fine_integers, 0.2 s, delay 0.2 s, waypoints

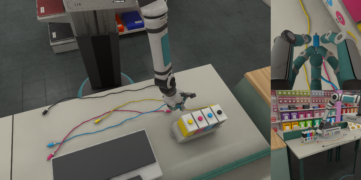R 558 375 77, 10 42 -90, 17 -90 -40, 24, tips 0 -29 146, 27 -9 146, 7 7 145, 13 -17 93, -8 -4 145. Camera 920 45 897, -51 13 -85, 19 98 4
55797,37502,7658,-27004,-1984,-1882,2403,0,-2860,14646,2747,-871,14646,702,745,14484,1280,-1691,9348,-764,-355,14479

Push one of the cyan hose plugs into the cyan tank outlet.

55169,38732,8136,-27910,-266,-2689,886,0,-2916,14693,2815,-914,14720,73,141,13966,1282,-1687,9333,-13,139,13983
